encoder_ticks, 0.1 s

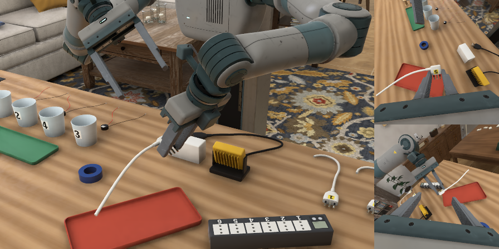R joints 66 0 -41 87 -115 80 27, 670 208 269, 17 77 -61, 67 -55 -50, 100. L joints 87 46 -84 66 -63 86 -79, 705 313 155, -6 -52 -85, -99 13 -1, 31. Torso joints 636. Camera 1270 784 605, -70 -53 -48, -60 80 -1
2795,2042,1580,3034,745,2962,2355,100,3040,2577,1092,2801,1336,3023,1151,31,636

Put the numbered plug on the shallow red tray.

2795,2042,1579,3034,745,2961,2355,100,3032,2518,1065,2723,1295,3063,1027,0,637
